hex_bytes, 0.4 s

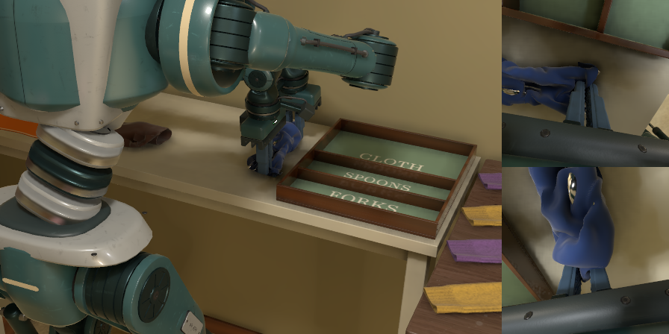R 102 703 1497, 8 99 15, -90 1 43, 12. L 35 702 1342, 4 100 8, -43 9 -90, 5. Base. Camera 719, 0 46 89, 100 -1 0

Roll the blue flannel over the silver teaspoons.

800800800800800800ECA801804800800800800FBB800800800
